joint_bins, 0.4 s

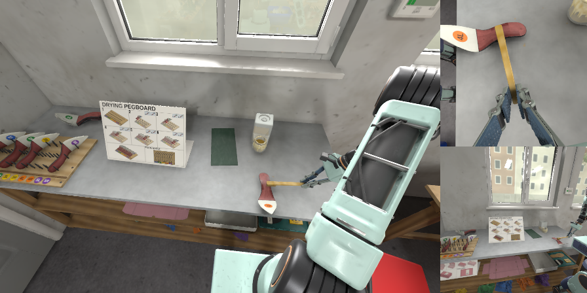R joints 30 55 -12 97 41 53 14, 441 -197 50, 4 45 -89, 99 7 8, 13. Torso joints 408. Base. Head 6 49. Camera -2 143 762, 66 7 -75, 10 -99 0

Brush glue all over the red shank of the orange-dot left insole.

132 132 125 118 124 134 129 17 128 128 128 128 128 128
